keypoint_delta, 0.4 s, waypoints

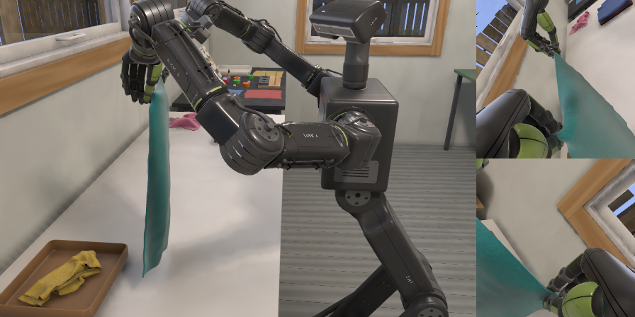R -212 233 1154, -16 99 1, -94 -15 -30, 0, tips 18 42 125, 22 55 127, 2 46 125, -13 47 122, -28 49 109. L -203 233 930, -16 98 8, 29 13 -95, 0, tips 13 -48 122, 22 -51 126, 3 -45 125, -13 -47 122, -28 -49 109. Base. Camera 1534, 0 38 93, 100 0 0

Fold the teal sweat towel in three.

R547501524495500498495499498t502535480i497476489m503490494r500501500l500501500 L534502523502500496500499504t506469482i497522489m503508495l500500500 B500500500
